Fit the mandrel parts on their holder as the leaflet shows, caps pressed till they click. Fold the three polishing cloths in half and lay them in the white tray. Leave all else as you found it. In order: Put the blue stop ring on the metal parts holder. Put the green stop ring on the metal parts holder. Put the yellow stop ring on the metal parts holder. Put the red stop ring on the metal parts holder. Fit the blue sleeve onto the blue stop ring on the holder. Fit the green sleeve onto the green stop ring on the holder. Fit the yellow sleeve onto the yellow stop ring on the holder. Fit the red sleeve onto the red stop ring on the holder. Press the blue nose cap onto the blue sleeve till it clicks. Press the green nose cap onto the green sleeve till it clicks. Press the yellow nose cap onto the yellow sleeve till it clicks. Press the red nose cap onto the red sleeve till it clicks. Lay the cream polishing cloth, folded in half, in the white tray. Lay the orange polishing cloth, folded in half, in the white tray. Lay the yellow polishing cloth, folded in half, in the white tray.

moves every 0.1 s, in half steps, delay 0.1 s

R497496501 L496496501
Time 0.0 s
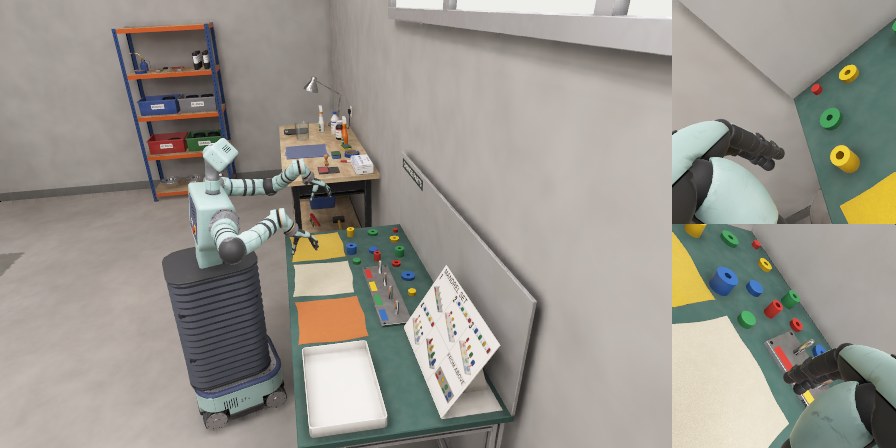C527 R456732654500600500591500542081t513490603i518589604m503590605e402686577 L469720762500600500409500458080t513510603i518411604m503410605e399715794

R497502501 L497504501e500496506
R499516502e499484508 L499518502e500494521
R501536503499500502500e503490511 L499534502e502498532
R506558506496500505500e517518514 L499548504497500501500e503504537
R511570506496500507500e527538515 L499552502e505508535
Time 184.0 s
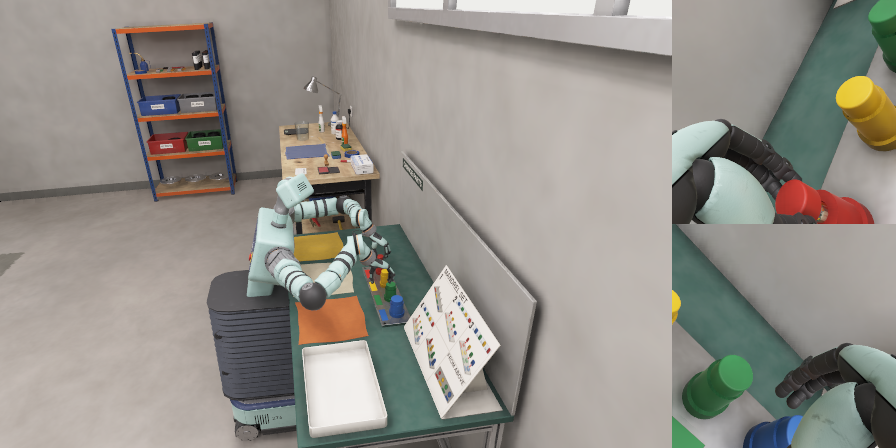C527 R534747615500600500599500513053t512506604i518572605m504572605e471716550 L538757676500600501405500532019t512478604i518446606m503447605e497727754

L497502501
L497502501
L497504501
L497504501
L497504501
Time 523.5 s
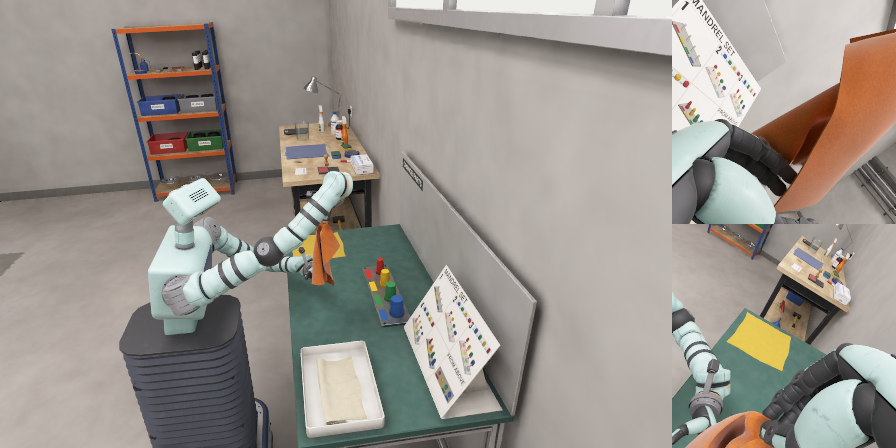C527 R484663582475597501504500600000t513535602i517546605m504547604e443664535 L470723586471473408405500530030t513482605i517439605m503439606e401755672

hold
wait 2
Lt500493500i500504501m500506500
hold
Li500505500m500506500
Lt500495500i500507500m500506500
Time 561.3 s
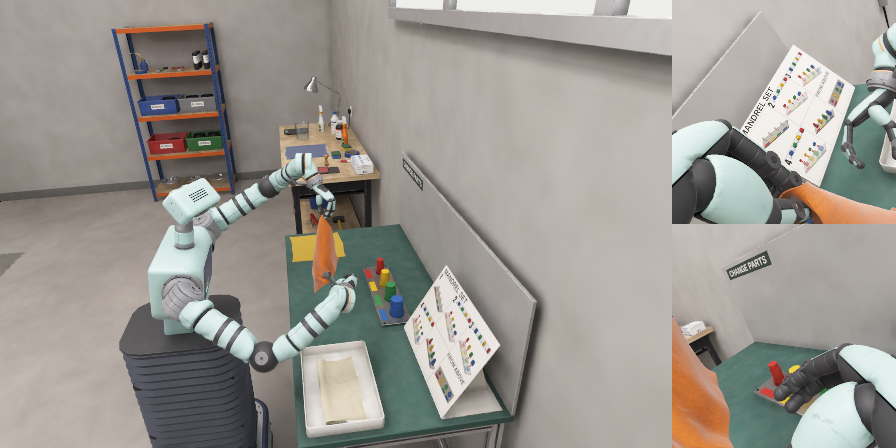C527 R494717572450541576583500555044t513511605i518568606m504567605e437734499 L483670604494599487411500545000t513468605i520461605m504461606e423665668

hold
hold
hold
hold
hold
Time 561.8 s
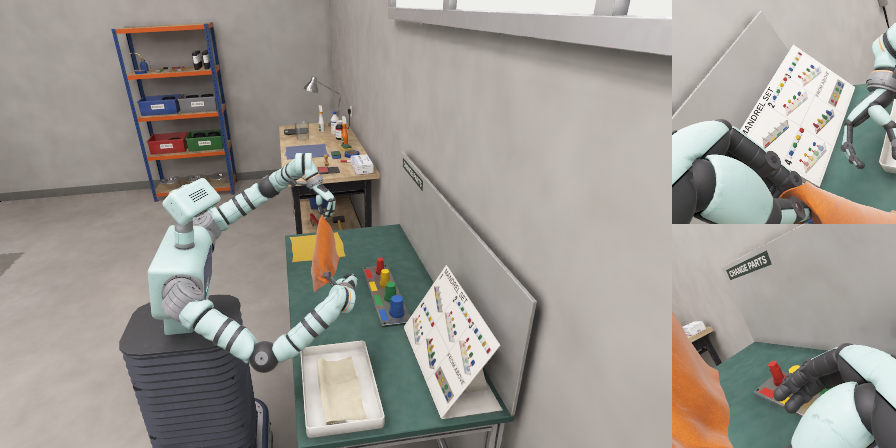C527 R494717572450541576583500555044t513511605i518568606m504567605e437734499 L483670604494599487411500545000t513468605i520461605m504461606e423665668

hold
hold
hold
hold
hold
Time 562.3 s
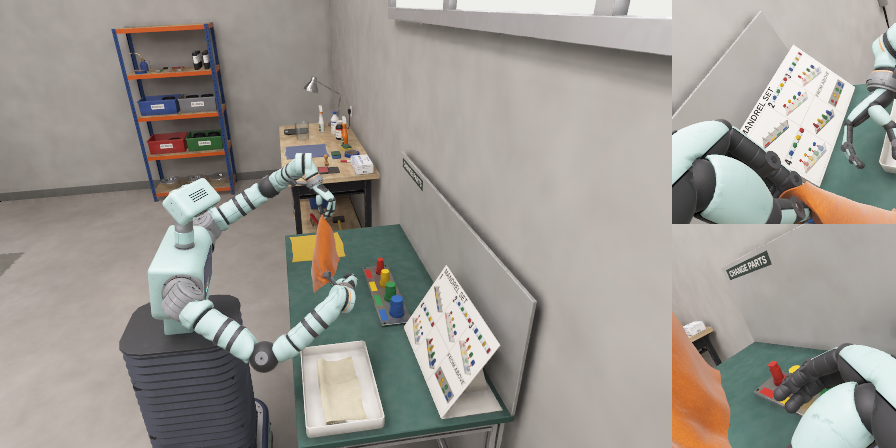C527 R494717572450541576583500555044t513511605i518568606m504567605e437734499 L483670604494599487411500545000t513468605i520461605m504461606e423665668

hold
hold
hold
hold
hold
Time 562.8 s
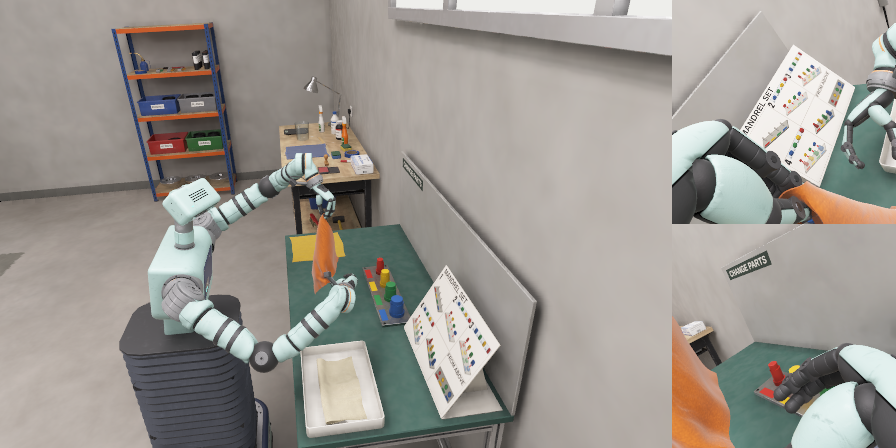C527 R494717572450541576583500555044t513511605i518568606m504567605e437734499 L483670604494599487411500545000t513468605i520461605m504461606e423665668

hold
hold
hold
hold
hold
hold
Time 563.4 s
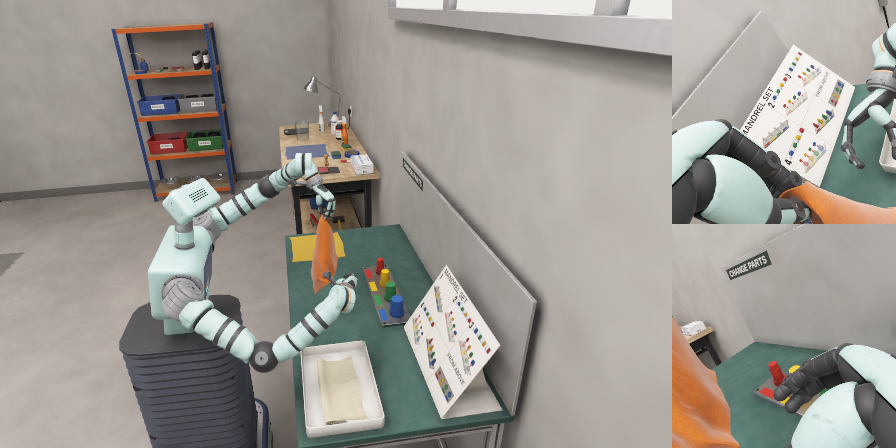C527 R494717572450541576583500555044t513511605i518568606m504567605e437734499 L483670604494599487411500545000t513468605i520461605m504461606e423665668

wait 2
Rt500501500
R497496501500498500500t500502500i500499500 L493498502500502500500
R497496503t500508499i500496499m500498499 L491498501503506499500
R496494507500496500500t500502500i500499500m500499500 L489498503503510499500
R496494507500492500500t500507500i500496500m500497500 L486498504501512498500
R495496509500492500500t500498500i500499500 L484498505501514496500
R495496509500492500500i500499500m500499500 L482498505501516496500
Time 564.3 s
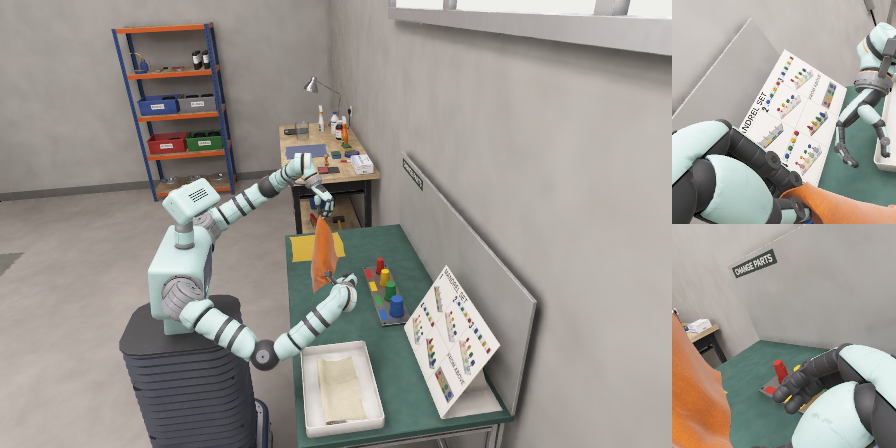C527 R494717573447541574581500558038t513516604i518565605m504566605e438733501 L482670605494599488414501551000t513468605i520461605m504461606e423665669

R495494509500490500500 L482498503501518496500
R495496509500490500500 L482498503501518496500
R495496509500492500500 L480498504503518497500
R492494510501490498500 L482498505503518497500
R493496508501490498500 L482498503501518496500
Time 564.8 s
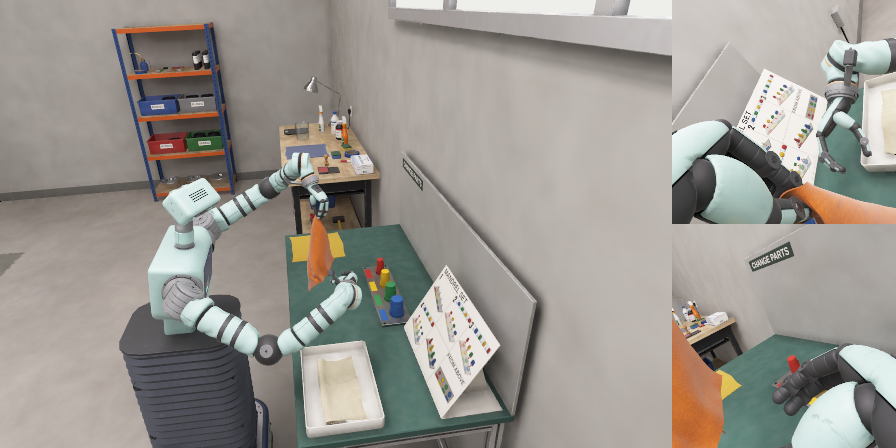C527 R493716575441541569576500565038t513514604i518564605m504565605e440731504 L477670606496600491424503564000t513468605i520461605m504461606e423668672

R495496509500490500500 L480498502501518496500
R495496509498492499500 L482498505501518496500
R494494511498492499500 L482498505501516496500
R494496511500490500500 L480500502503516499500
R492496510500490500500 L482498503503518499500
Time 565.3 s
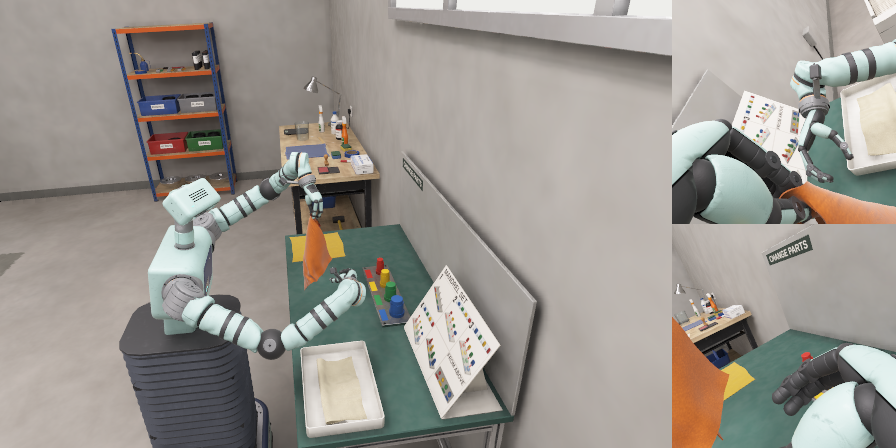C527 R492716578435541564570500572039t513514604i518564605m504565605e442728507 L473671607499600493435505576000t513468605i520461605m504461606e422670675

R493496508500492500500 L482498503501518496500
R492494510500492500500 L482500505501518496500
R492494512500490500500 L480500504503518497500
R494496511500490500500 L482498503503518497500
R492496510500490500500 L482498503501518496500
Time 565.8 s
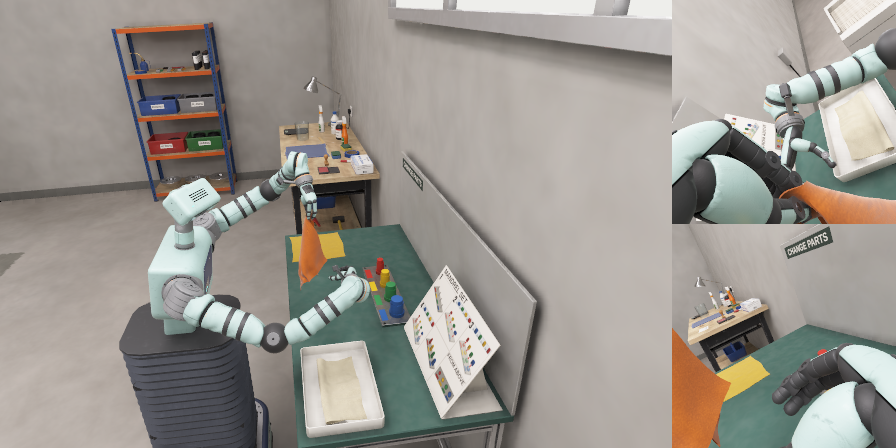C527 R491716580429541557563500578039t513514604i518564605m504565605e444725511 L469671608501600495450505586000t513468605i520461605m504461606e422672676

R492496510500490500500 L482498503501516496500
R492496512500492500500 L482498503501516496500
R492494512501492498500 L480498502501518496500
R492496512501490498500 L480498504503518497500
R492496512498490499500 L482498505503518497500
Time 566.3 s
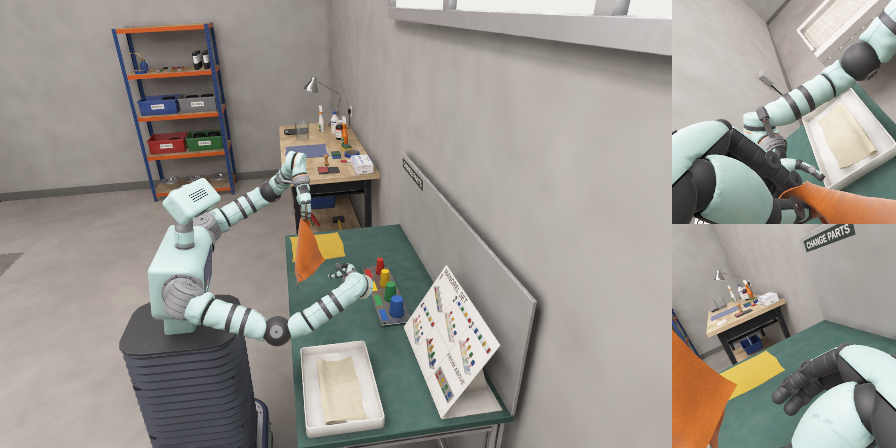C527 R490715583424541551556500583039t513514604i518564605m504565605e446722516 L465672608504600496465505593000t513468605i520461605m504461606e422674678

R490494511498490499500 L482500503501518496500
R490496511500492500500 L482500503501518496500
R492496512500492500500 L482498503503518497500
R492496512500490500500 L482498503503516497500
R489496513500490500500 L480498502501516496500
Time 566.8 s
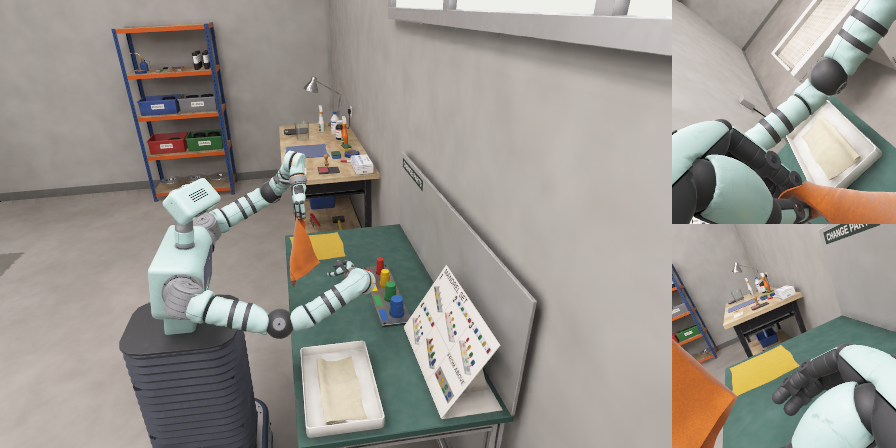C527 R488715587420541544548500588039t513514604i518564605m504565605e447719520 L461672609507600497481504598000t513468605i520461604m504461606e422675679

R489496513500492500500 L480498502501518496500
R489494513500492500500 L482498503503518497500
R489494513501490498500e504488533 L482498503503518497500
R489496513501490498500e503488535 L482498503503518497500
R489496513500490500500e502484532 L482500503501518498500
